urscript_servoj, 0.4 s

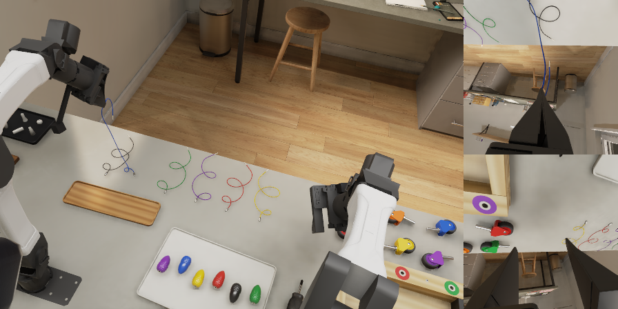R joints -11 -8 114 55 74 -30, 342 -327 118, 38 21 -90, -39 92 5, 75. L joints -8 6 86 51 72 -19, 466 317 197, 60 -23 -77, 31 95 -5, 0. Camera -137 -173 870, 63 13 -76, 29 -96 7
servoj([-0.1879, -0.1457, 1.9830, 0.9545, 1.2870, -0.5288]) # right
rq_move(0) # right
servoj([-0.1391, 0.1105, 1.5056, 0.8983, 1.2524, -0.3362]) # left
rq_move(255) # left

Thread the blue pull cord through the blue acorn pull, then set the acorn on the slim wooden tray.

servoj([-0.1969, 0.0591, 1.4298, 0.9212, 1.2093, -0.3131]) # left
